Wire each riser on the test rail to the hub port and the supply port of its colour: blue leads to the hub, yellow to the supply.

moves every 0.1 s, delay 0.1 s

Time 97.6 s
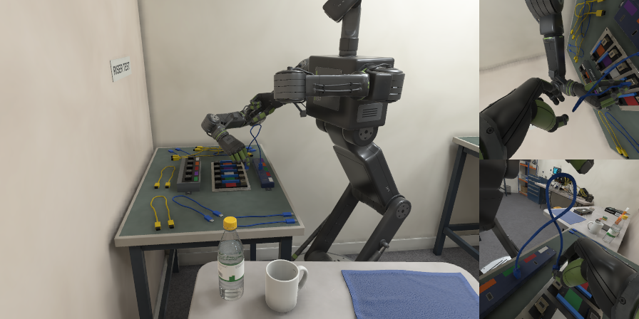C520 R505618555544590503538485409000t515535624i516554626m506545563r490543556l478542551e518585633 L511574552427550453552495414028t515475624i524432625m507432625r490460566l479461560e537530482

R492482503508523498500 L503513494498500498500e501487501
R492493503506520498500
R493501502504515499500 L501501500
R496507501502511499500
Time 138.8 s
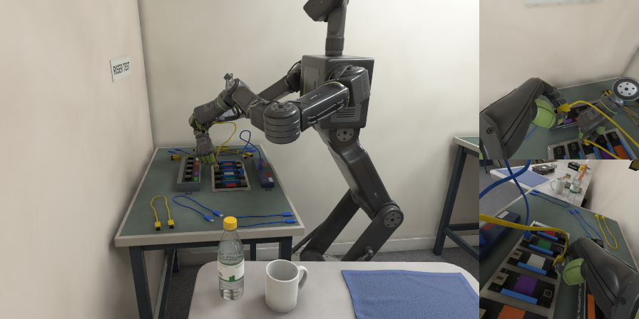C520 R473628568532595504502504400000t518551617i515569626m507545563r490543556l478541551e513579636 L464578543485583553598505520013t515468624i524441625m506441625r489457556l478458551e527551453

hold
hold
R508518506
R509518507
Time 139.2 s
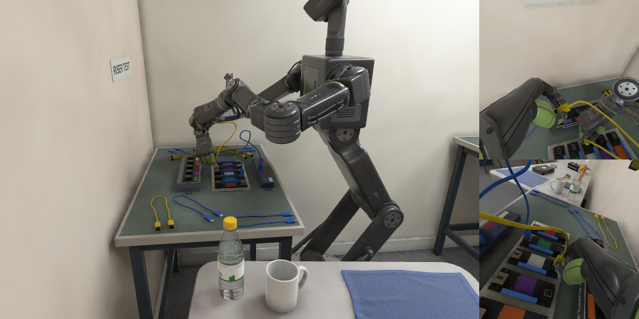C520 R473629568532595504502503400000t518552617i515570626m507545563r490543556l478541551e513579637 L464578543485583553598505520013t515468624i524441625m506441625r489457556l478458551e527551453

hold
R508518506
hold
hold
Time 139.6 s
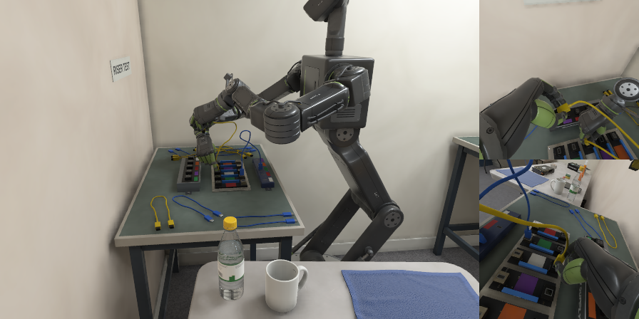C520 R474629569532595503502503400000t518554616i515571626m507545563r490543556l478541551e513579637 L464578543485583553598505520013t515468624i524441625m506441625r489457556l478458551e527551453

R505507502e498499500
R502499500t503522486i511445471
R501498500t501513493i508453480m500499502r500499502l501499501
R501497500501499501500t499494503i504473493m500500506r500498506l501499503
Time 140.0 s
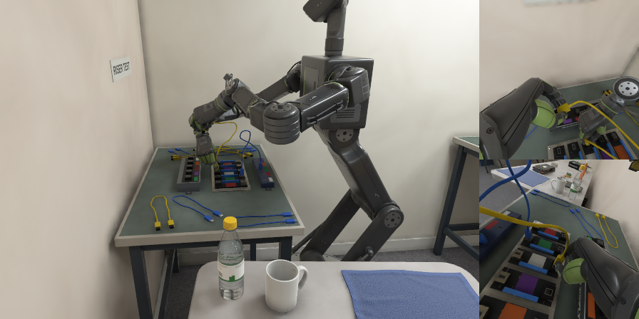C520 R473628569533594505502505400000t518552617i515571626m507545564r490542556l478541551e512578637 L464578543485583553598505520013t515468624i524441625m506441625r489457556l478458551e527552453

R502492499499498504500t497481507i501490499m500499510l501498507
R503487498497496508500t496482505i500494499l500499505 Lt502488497i498507497
R503484497496495509500t497488502r500500502
R503484497497495508500t499493501m499500502r500500502l500500502
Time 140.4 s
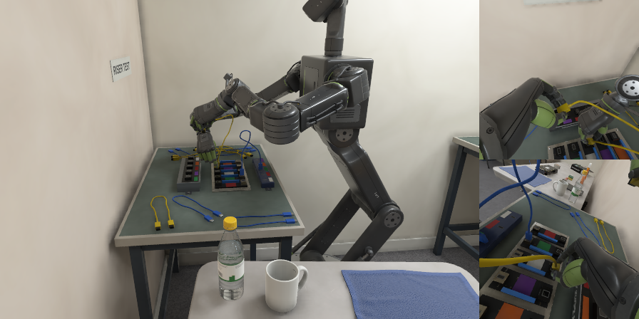C520 R474624567524597503507502400007t514531624i515562625m507544573r490541562l478539557e513577640 L464578543485583553598505519013t515469625i523441625m506441625r489457556l478458551e527552453

R502489498498497506500t500499500r500500502
R501494499t501502500r500500502
Rt501503500i500501500r500500502l501500501
hold
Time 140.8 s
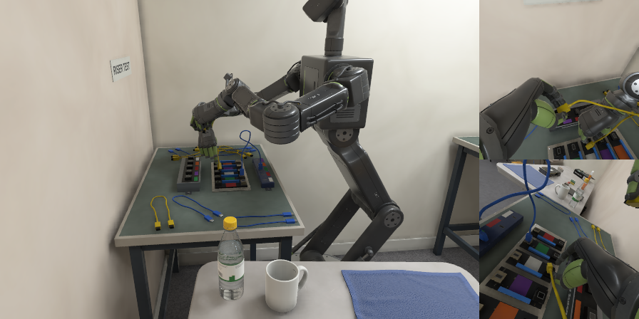C520 R473621567518598502510500400007t515530625i515562625m506543574r490541565l479539559e513576641 L464578543485583553598505520013t515469625i523441625m506441625r489457556l478458551e527552453

hold
hold
Rt500506500i500495500
hold
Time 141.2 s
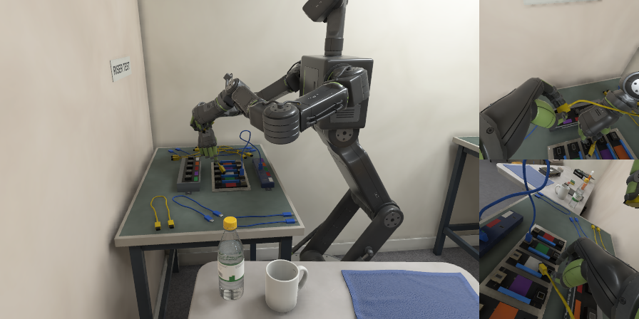C520 R473621567519598502510500400005t515532625i516561626m506544574r490541565l479539559e513576641 L464578543485583553598505520013t515469625i523441625m506441625r489457556l478458551e527552453

Rt500506500i501494500
Rt500506500i501494500
Rt500506500i501495500
Rt500503499i500496499
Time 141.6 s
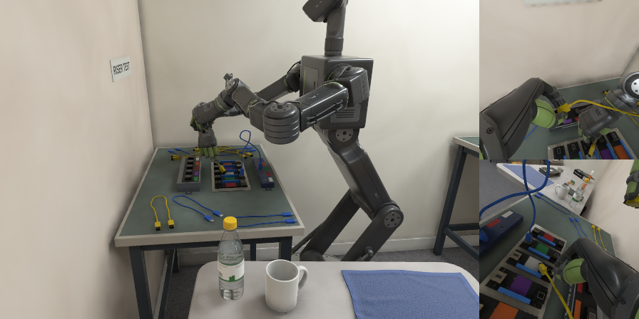C520 R473621567519598502510500400000t515540625i517554626m506544574r490541565l479539559e513576641 L464578543485583553598505520013t515469625i523441625m506441625r489457556l478458551e527552453

Rt501506498i501494498m501500498r500500499l500500499
R501502500t501507498i501493498m501500497r500500497l500500498
R501504500t501505499i501495499m500500497l500500497
R501505500t500504499m500500497r500500497
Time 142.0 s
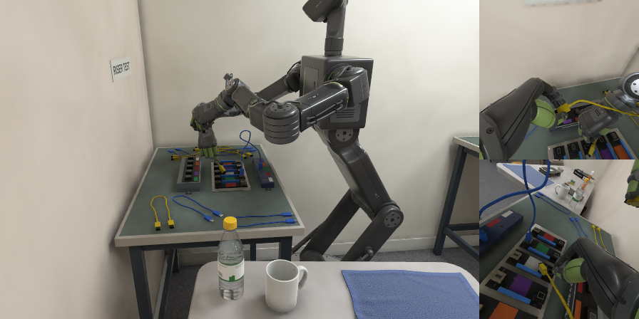C520 R474622567519598502510500401000t515542625i517553626m506544572r490541563l479539557e514577641 L464578543485583553598505520013t515469625i523441625m506441625r489457556l478458551e527552453

R501504500t500505498m500500497r500501498l500501498
R502504500
R502504501
Rm500500499 Lt501487496i499506498m500505498
